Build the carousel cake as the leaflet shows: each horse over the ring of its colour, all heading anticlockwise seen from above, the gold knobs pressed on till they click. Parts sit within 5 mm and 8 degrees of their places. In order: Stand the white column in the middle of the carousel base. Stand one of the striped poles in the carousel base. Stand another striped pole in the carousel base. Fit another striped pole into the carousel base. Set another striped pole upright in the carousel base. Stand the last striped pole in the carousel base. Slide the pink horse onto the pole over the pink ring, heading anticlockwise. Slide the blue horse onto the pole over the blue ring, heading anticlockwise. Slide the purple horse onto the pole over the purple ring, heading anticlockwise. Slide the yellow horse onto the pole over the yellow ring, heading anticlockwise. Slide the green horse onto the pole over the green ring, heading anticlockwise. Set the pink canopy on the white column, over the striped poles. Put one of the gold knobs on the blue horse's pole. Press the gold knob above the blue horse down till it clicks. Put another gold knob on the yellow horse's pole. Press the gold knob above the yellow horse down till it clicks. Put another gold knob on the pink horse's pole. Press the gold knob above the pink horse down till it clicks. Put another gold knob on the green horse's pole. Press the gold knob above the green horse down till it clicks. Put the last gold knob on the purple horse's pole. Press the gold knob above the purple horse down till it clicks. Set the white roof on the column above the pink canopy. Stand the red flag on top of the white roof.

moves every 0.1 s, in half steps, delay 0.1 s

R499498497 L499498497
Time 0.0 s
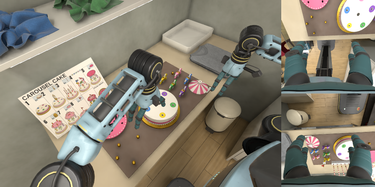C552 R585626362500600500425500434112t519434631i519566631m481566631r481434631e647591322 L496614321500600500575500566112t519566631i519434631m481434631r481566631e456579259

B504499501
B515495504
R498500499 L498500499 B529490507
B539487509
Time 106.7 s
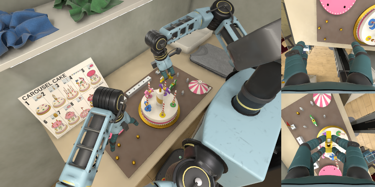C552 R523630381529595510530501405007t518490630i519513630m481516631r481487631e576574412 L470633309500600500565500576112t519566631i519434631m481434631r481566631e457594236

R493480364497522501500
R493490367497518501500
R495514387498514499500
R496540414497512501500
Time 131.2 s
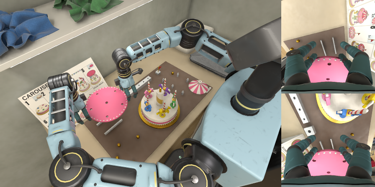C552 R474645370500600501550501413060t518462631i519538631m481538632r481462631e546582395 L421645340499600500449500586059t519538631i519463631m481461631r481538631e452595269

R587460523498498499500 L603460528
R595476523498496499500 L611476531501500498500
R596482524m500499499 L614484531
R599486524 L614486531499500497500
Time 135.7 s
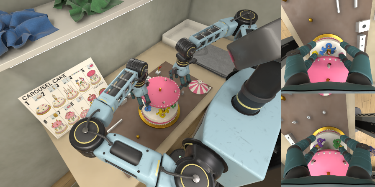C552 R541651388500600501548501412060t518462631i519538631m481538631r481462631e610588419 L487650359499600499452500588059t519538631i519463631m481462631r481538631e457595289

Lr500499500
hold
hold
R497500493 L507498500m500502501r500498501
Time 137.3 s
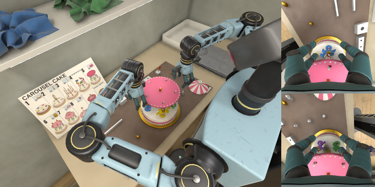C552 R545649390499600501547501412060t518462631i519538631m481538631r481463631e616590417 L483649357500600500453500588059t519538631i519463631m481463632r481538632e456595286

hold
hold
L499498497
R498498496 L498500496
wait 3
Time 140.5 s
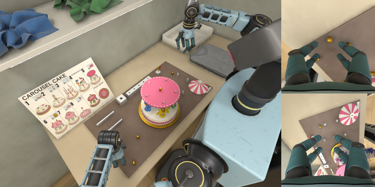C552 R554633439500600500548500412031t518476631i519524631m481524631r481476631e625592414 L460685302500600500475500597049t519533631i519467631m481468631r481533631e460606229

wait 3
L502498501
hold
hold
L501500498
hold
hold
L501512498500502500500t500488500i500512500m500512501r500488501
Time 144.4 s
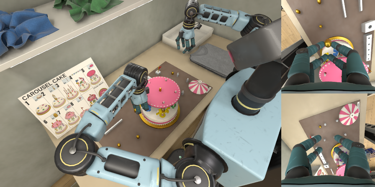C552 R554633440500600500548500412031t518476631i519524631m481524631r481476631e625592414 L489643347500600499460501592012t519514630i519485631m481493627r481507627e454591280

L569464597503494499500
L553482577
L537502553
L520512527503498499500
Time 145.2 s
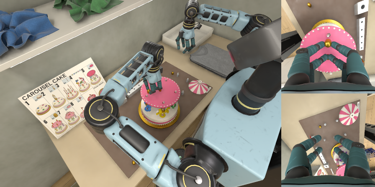C552 R554633439500600500548500412031t518476631i519524631m481524631r481476631e625592414 L503639369500600500456500590012t519514630i519485631m481493627r481507627e465589302

hold
hold
hold
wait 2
L500500496
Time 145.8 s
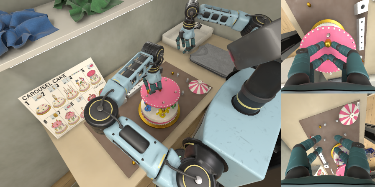C552 R554633440500600500548500412031t518476631i519524631m481524631r481476631e625592414 L503639369500600500456500590012t519514630i519485631m481493627r481506627e465589302

L499500494
hold
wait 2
L494502494498500496500
L491506492495500492500
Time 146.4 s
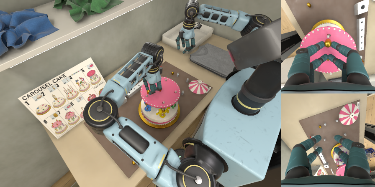C552 R554633440500600500548500412031t518476631i519524631m481524631r481476631e625592414 L503640368500600500456500590012t519514630i519485631m481493627r481506627e465589302

L487510491494500491500
L487514491495500492500
L490516493497500493500
L494518494
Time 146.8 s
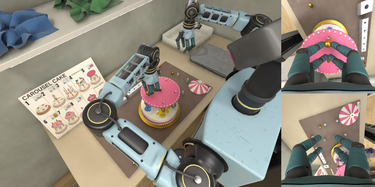C552 R554633440500600500548500412031t518476631i519524631m481524631r481476631e625592414 L501642367505600497456505590012t519514630i519485631m481493627r481507627e463591301

L498518496
L500516496
hold
hold
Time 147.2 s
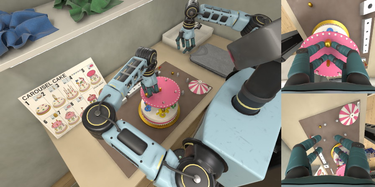C552 R554633440500600500548500412031t518476631i519524631m481524631r481476631e625592414 L501645367506600496456506590012t519514630i519485631m481493627r481506627e463593300

L499500497
hold
hold
Lt500496499i500507498m500502500r500498500
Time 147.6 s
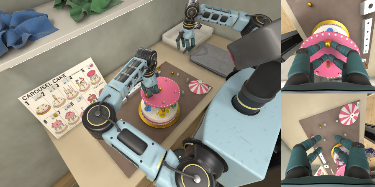C552 R555633439500600500548500412031t518476631i519524631m481524631r481476631e625592414 L501645367506600496456506590012t519514630i519485631m481493627r481506627e463593300

L501496498t500501500i500501500m500499500r500499500
L502486497t500502500i500498500m500498500r500502500
L500478496501500503500t500504500i500496500m500496500r500504500
L500476496503500507500t500503500i500496500m500496500r500505500
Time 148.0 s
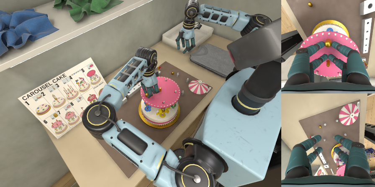C552 R554633440500600500548500412031t518476631i519524631m481524631r481476631e625592414 L501644367506600496456506590016t519516631i519483631m481492628r481507628e463593301

L500482496506500509500t500503500
L500488496506500509500m500494502r500506502
L500492496505500508500m500493502r500507502
Lt500501500m500493502r500507502
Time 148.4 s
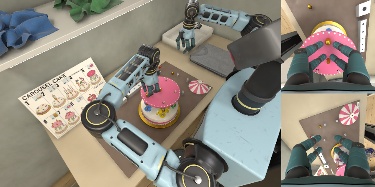C552 R555633439500600500548500412031t518476631i519524631m481524631r481476631e625592414 L501641367501600499456501590022t519519631i519480631m481487629r481513629e463590300

Lm500495502r500505502
hold
Lm500498501r500502501
hold
Lt500496500i500506499m500504500r500496500
L501498498
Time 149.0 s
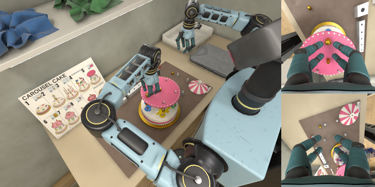C552 R554633440500600500548500412031t518476631i519524631m481524631r481476631e625592414 L501641367500600500456500590023t519520631i519480631m481481631r481519631e463590300

L503496499t500496500i500506500m500505500r500495500
L503498499t500496500i500505500m500504500r500495500
Lt500496500i500504500m500504500r500495500
Lt500496500i500505500m500504500r500495500
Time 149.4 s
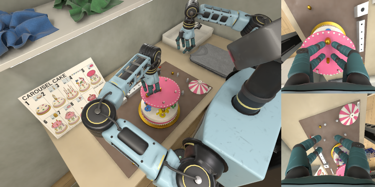C552 R554633440500600500548500412031t518476631i519524631m481524631r481476631e625592414 L501640367500600500456500590013t519515631i519486631m481485631r481514631e464589301

L500500496t500496500i500505500m500504500r500495500
Lt500496500i500505500m500504500r500495500
Lt500496500i500505500m500504500r500495500
Lt500496500i500505500m500504500r500495500
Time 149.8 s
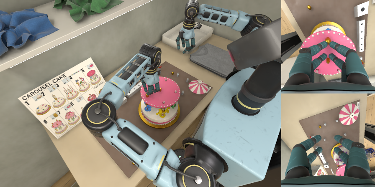C552 R554633440500600500548500412031t518476631i519524631m481524631r481476631e625592414 L501641367500600500456500590002t519510631i519491631m481490631r481509631e464590301

Lt500496500i500503500m500499500
Lt500497499i500505498m500504498r500495498
Lt500494498i500509496m500509497r500491496
Lt500497498i500506497m500507498r500495498
hold
L500502496
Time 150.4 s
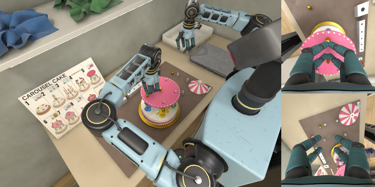C552 R554633440500600500548500412031t518476631i519524631m481524631r481476631e625592414 L501641367500600500456500590000t519507631i519495631m481492631r481505631e464590301

L502504494t500497499
L502508494m500505498
L500510496t500497499
L502516497t500497499i500504498
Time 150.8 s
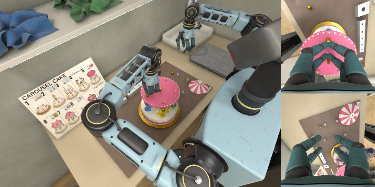C552 R555633439500600500548500412031t518476631i519524631m481524631r481476631e625592414 L501641367500600500456500590000t519507631i519495631m481493631r481505631e463590300

L501520498t500487493i500519489m500520489r500480488
L499524497t500489495i500515493m500516492r500484491
L498528499t500493497i500509496m500510495r500490495
Lt500494498i500507498m500508497r500493497
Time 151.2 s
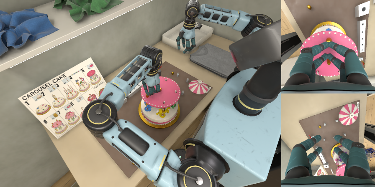C552 R555633439500600500548500412031t518476631i519524631m481524631r481476631e625592414 L502642367499600500456500590000t519508630i519496629m481493631r481504631e464590301

L496528500
L494528501
hold
L496522502
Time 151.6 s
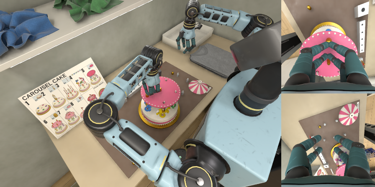C552 R555633439500600500548500412031t518476631i519524631m481524631r481476631e625592414 L501642367498600500456499590000t519508630i519496629m481493631r481505631e464590301

L495516504
L495510504
L494504501
L498494499
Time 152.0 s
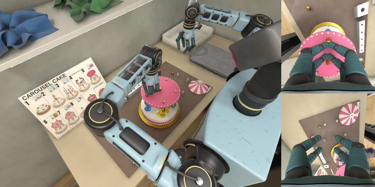C552 R555633439500600500548500412031t518476631i519524631m481524631r481476631e625592414 L501642368498600499456500590000t519508630i519495630m481493631r481505631e464590302

L499486497r500492496
L500486496i500508497
Lt500494498i500510496m500509496r500491496
Lt500493497i500511495m500511495r500489495
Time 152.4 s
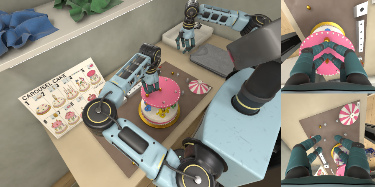C552 R554633440500600500548500412031t518476631i519524631m481524631r481476631e625592414 L501640368500600499456500590000t519507631i519495631m481493631r481505631e464590301

Lt500492497i500512494m500512494r500488494
Lt500491496i500513493m500513493r500487493
L499496497
L500482496t500500499i500504497m500504497r500496497
L500464493500496500500t500515500i500485500m500487500r500515500
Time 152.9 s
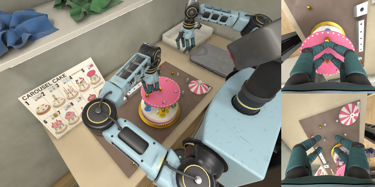C552 R554633440500600500548500412031t518476631i519524631m481524631r481476631e625592414 L501640368500600500456500590000t519507631i519496631m481493631r481505631e464589301

L494456480500490500500t500526501i500472501m500474501r500528501
L487460461500482500500t500524501i500472501m500475501r500527501
L477488433500472500500t500514500i500481500e469488444
L465520411500462500500
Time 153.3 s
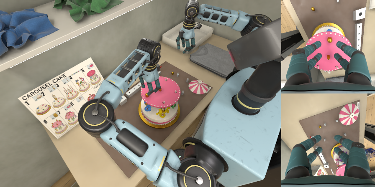C552 R555633440500600500548500412031t518476631i519524631m481524631r481476631e625592414 L499633363500600500448500585046t519532632i519470631m481470632r481530632e461586296

L460550396500450500500
L458570387500442500500
L460578386500434500500
L461580384498430499500
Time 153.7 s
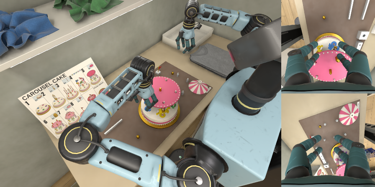C552 R554633439500600500548500412031t518476631i519524631m481524631r481476631e625592414 L492642347500600501426499568049t519533631i519467631m481467631r481533631e455588282

L461580384498426499500
L459582383498426499500
L459582383498428499500
L460580386497430501500
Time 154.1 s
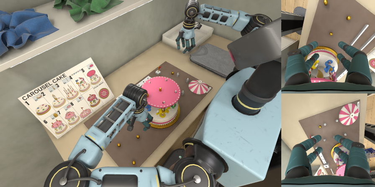C552 R555633440500600500548500412031t518476631i519524631m481524631r481476631e625592414 L485656327500600501404500529050t519533631i519467631m481467631r481533631e451595261

L461582387497434501500
L462584392497440501500
L467588407500450500500
L476586427500462500500
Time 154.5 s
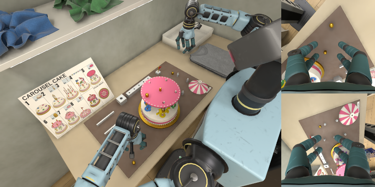C552 R554633439500600500548500412031t518476631i519524631m481524631r481476631e625592414 L478671308500600500400500490050t519533631i519467631m481467631r481533631e456602238

L485574452499476502500
L493556474499488502500
L497536491
L498522496
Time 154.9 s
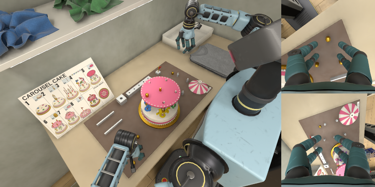C552 R554633439500600500548500412031t518476631i519524631m481524631r481476631e625592414 L476683300500600500403500476050t519533631i519467631m481467631r481533631e461606228

L501510498
hold
hold
hold
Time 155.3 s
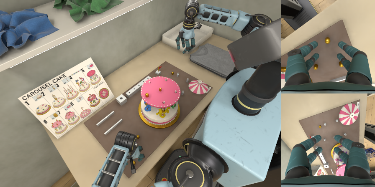C552 R554633439500600500548500412031t518476631i519524631m481524631r481476631e625592414 L475685299500600500403500476050t519533631i519467631m481467631r481533631e461606228

hold
hold
hold
L502500501
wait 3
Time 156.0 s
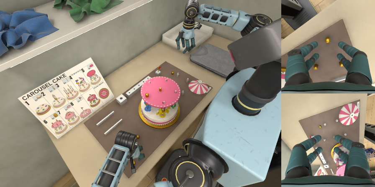C552 R554633439500600500548500412031t518476631i519524631m481524631r481476631e625592414 L475685300500600500403500476050t519533631i519467631m481467631r481533631e461606229

L501510498t500494500i500506500m500506500r500494500e495494508
L502522501t500488500i500512500m500512500r500488500e493502515
L501534503t500488500i500512500m500512500r500488500e490504520
L502540504498498499500t500488500i500512500m500513500r500487500e490514522
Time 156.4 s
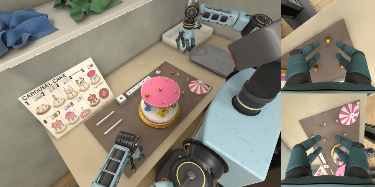C552 R554633439500600500548500412031t518476631i519524631m481524631r481476631e625592414 L476688300500600500403500476036t519525631i519473631m481473631r481527632e460606230

L502534504t500489500i500512500m500512500r500488500e491512518
L502526501t500495500i500505500m500506500r500494500e495512511
Lt500496500i500505500m500506500r500494500e497504508
Lt500498499i500503499m500503499r500496499
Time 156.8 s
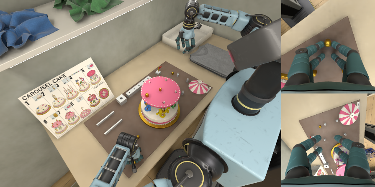C552 R554633439500600500548500412031t518476631i519524631m481524631r481476631e625592414 L476694301500600499403500475015t519515631i519483631m481485631r481516632e458608233

L501502498t500494498i500508497m500508497r500492497
Lt500491496i500512495m500511495r500489495
Li500513495m500511495r500490495
Lt500491496i500513495r500492496
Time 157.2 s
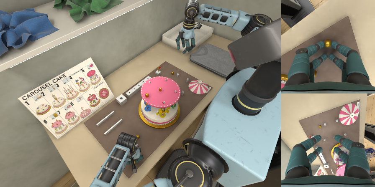C552 R554633439500600500548500412031t518476631i519524631m481524631r481476631e625592414 L476694301500600499403500475012t519513631i519485631m481493628r481507629e458608233

Lt500492497
Lr500495498
hold
L501496498
L501480498
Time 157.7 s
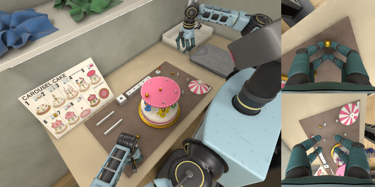C552 R554633439500600500548500412031t518476631i519524631m481524631r481476631e625592414 L476694301500600499403500475012t519513630i519485631m481494628r481506628e458608233

L503458499
L507426504500502500500
L511400512
L519386526500504500500
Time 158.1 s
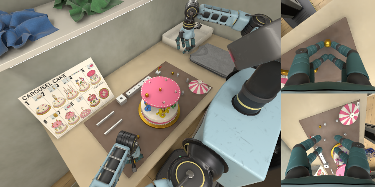C552 R554633439500600500548500412031t518476631i519524631m481524631r481476631e625592414 L476688301500600500403500475012t519513630i519485631m481494628r481506628e459607232

L529382540500504500500
L540388557500504500500e468464568
Re501496498 L548396569500504500500e466458593
L555408581500506500500
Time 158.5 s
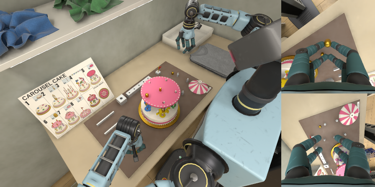C552 R554633439500600500548500412031t518476631i519524631m481524631r481476631e625592414 L480667308500600500403500477012t519513630i519485631m481494628r481506628e457602236

L562418588
L567428596501506498500
L571438601501506498500
L574446603501506498500
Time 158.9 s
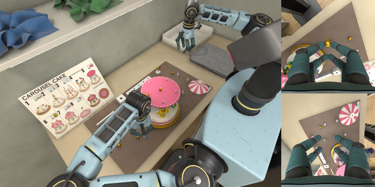C552 R554633439500600500548500412031t518476631i519524631m481524631r481476631e625591414 L490652323499600500402499480012t519513630i519485631m481494628r481506628e452594257

L573450604501506498500
L573452604e536466628
L573452604501504498500
L572456599
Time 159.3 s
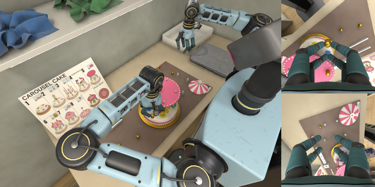C552 R554633440500600500548500412031t518476631i519524631m481524631r481476631e625591414 L502643342500600499401500484012t519513630i519485631m481494628r481506628e455589282

L567464591503504499500
L552482571
L535502549
L517512525
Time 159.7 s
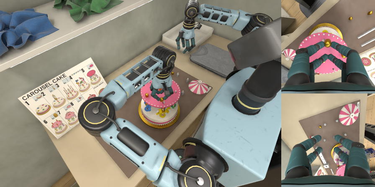C552 R555633440500600500548500412031t518476631i519524631m481524631r481476631e625591414 L514637358500600499401500486012t519513630i519485631m481494628r481506628e464584300

L508514510
hold
hold
L502500497
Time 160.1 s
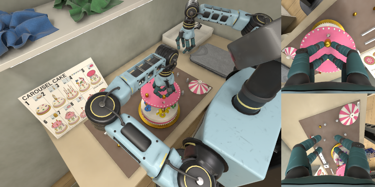C552 R554633439500600500548500412031t518476631i519524631m481524631r481476631e625591414 L516639362500600500401500486012t519513630i519485631m481494628r481506628e467585303

hold
hold
Li500514495
hold
hold
